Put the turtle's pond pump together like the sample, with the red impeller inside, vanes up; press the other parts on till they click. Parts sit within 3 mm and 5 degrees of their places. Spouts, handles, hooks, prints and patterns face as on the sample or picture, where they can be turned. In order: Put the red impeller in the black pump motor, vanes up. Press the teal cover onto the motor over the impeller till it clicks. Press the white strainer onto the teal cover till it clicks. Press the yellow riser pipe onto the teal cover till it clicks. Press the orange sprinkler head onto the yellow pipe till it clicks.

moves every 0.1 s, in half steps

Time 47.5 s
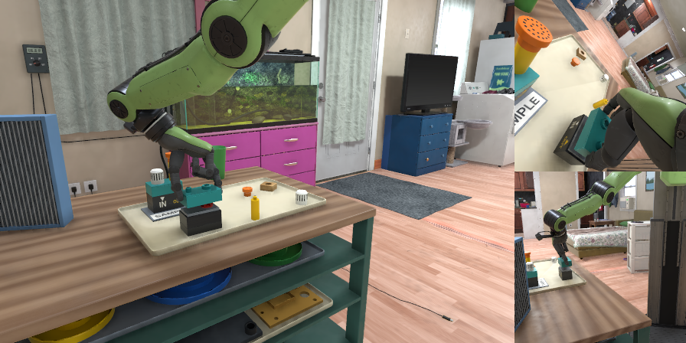C515 R467553412515595474587499549047t513506624i515591626m506545563r490543556e493479370

R499516498501502504500
R500514500
R500510500
R500508500501500502500
R500508500
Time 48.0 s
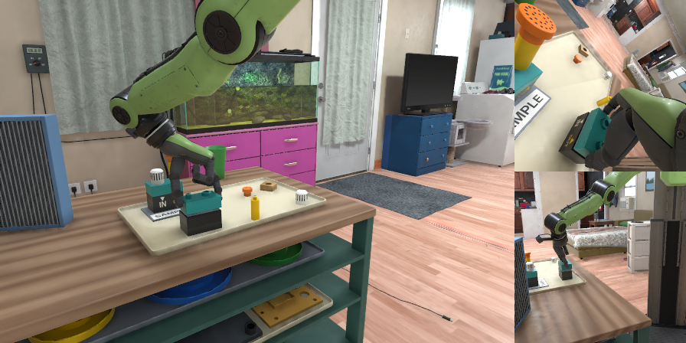C515 R467556412513596475587501548047t514506624i515591626m506545563r490543556e492478369

R502510499501500502500t504533496
R501510497
R501512494
R503518493498500501500
R503522493498500501500
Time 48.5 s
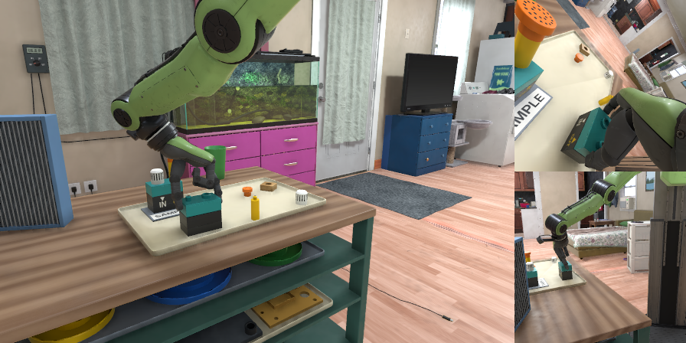C515 R467558411511596475588502548047t514506624i515591626m506545563r490543556e491478369

R503524491
R503526491t503534495i502468498
hold
hold
hold
